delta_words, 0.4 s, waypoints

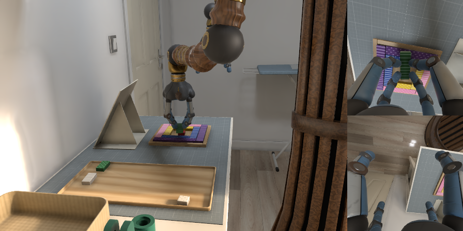R 194 243 1654, 0 100 0, -74 0 -67, 195, tips 0 -110 179, 109 0 179, 0 109 179, -109 0 179. L 8 408 1241, -1 100 -1, -71 -1 -70, 34, tips 0 27 178, 27 -1 178, 1 -27 178, -28 1 178. Base. Camera 490, -1 29 96, 100 4 0

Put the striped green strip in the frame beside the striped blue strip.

R right 1 tipaway 0t500500500m500500500 L right 36 down 16 away 53 cw 10 close 15t500498499i497501499m499502499r503499499 B500500500
